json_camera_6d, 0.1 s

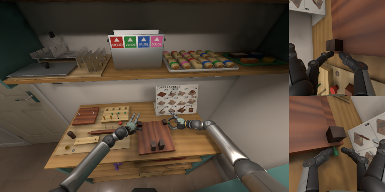R 224 239 864, -67 13 73, 14 -95 29, 21, tips 0 -20 144, 23 103 129, 0 19 146, -23 102 130. L -65 252 821, 36 7 93, -5 100 -6, 11, tips 0 14 145, 23 -102 129, 0 -15 147, -23 -99 133. Base. Head 0 41. Camera 797, 0 -75 -66
{"right": {"position": [0.224, 0.239, 0.864], "rotation": [-0.730, -0.298, -0.614, 0.141, -0.946, 0.291], "gripper": 0.021, "thumb": [0.000, -0.020, 0.144], "index": [0.023, 0.103, 0.129], "middle": [0.000, 0.019, 0.146], "ring": [-0.023, 0.102, 0.130]}, "left": {"position": [-0.065, 0.252, 0.821], "rotation": [0.932, 0.022, -0.362, -0.046, 0.997, -0.060], "gripper": 0.011, "thumb": [0.000, 0.014, 0.145], "index": [0.023, -0.102, 0.129], "middle": [0.000, -0.015, 0.147], "ring": [-0.023, -0.099, 0.133]}, "base": [0.000, 0.000, 0.000], "head": [-0.001, 0.717]}

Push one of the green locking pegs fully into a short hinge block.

{"right": {"position": [0.217, 0.245, 0.862], "rotation": [-0.722, -0.304, -0.621, 0.138, -0.943, 0.302], "gripper": 0.032, "thumb": [0.000, -0.031, 0.147], "index": [0.023, 0.103, 0.129], "middle": [0.000, 0.019, 0.146], "ring": [-0.023, 0.103, 0.128]}, "left": {"position": [-0.054, 0.253, 0.819], "rotation": [0.921, 0.032, -0.388, -0.059, 0.996, -0.060], "gripper": 0.011, "thumb": [0.000, 0.016, 0.146], "index": [0.023, -0.103, 0.129], "middle": [0.000, -0.013, 0.147], "ring": [-0.023, -0.104, 0.128]}, "base": [0.000, 0.000, 0.000], "head": [-0.001, 0.717]}
